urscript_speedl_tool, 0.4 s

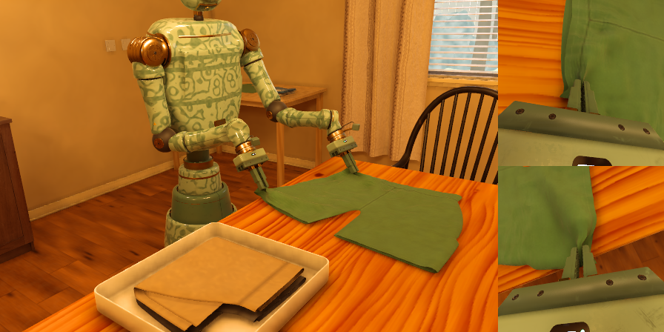R 32 529 1348, 40 81 -43, -74 0 -67, 9. L 369 534 1495, 40 80 -44, -74 0 -68, 4. Base. Camera 1332, -1 32 95, 100 3 0

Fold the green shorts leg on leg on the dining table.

speedl(in_tool([-0.050, 0.001, -0.072, 0.01, -0.15, 0.00]), a=5) # right
rq_move(245) # right
speedl(in_tool([-0.054, 0.000, -0.066, 0.00, -0.16, 0.00]), a=5) # left
rq_move(246) # left
set_base([0.000, 0.000, 0.000])
